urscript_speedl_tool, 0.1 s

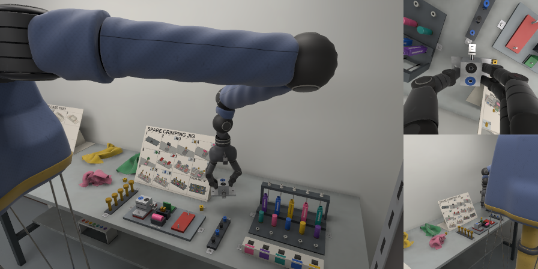R 73 601 933, 1 100 1, -100 1 1, 38, tips 0 -31 176, 15 30 178, -15 30 178. Base. Camera 1543, -1 38 92, 100 3 0

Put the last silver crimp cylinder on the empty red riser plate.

speedl(in_tool([0.095, 0.106, -0.030, 0.04, -0.03, 1.49]), a=5)
rq_move(216)
set_thumb([0.000, 0.000, 0.000])
set_index([0.000, 0.000, 0.000])
set_middle([0.000, 0.000, 0.000])
set_base([0.000, 0.000, 0.00])
